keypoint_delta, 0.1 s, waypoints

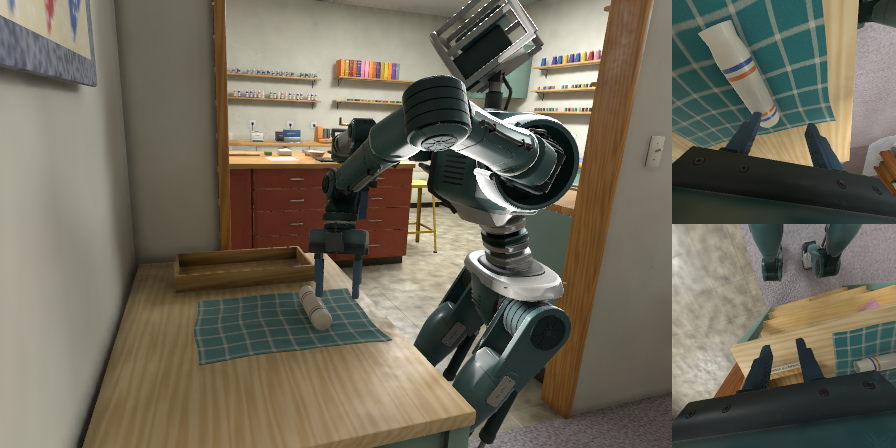R 70 247 1094, 1 100 0, 27 -1 -96, 33. L 15 335 781, 0 95 -32, 97 -8 -24, 62. Base. Camera 1245, 1 25 97, 100 -4 0

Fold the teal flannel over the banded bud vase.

R489532441500500501500500501 L540499469455509515527506535 B500500500
